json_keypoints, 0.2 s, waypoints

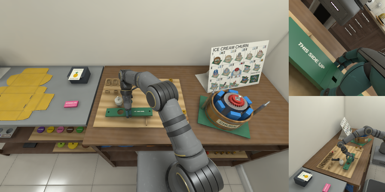R 408 245 889, 0 0 -100, -100 1 0, 48, tips 13 9 105, 20 70 105, 6 70 105. Base. Head 0 52. Camera 15 160 1542, 61 0 -79, 0 -100 0
{"arm": {"points": [408.3, 245.0, 1008.7, 442.2, 244.9, 888.7, 374.1, 245.6, 888.7], "thumb": [12.5, 8.9, 104.6], "index": [20.4, 69.6, 105.4], "middle": [5.9, 69.7, 105.1]}, "base": [0.0, 0.0, 0.000], "head": [-0.001, 0.909]}

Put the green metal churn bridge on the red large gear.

{"arm": {"points": [408.4, 245.0, 1012.1, 435.1, 245.0, 892.0, 381.6, 245.6, 892.1], "thumb": [14.5, 34.9, 99.6], "index": [19.4, 57.0, 104.4], "middle": [4.9, 56.2, 102.2]}, "head": [-0.003, 0.908]}
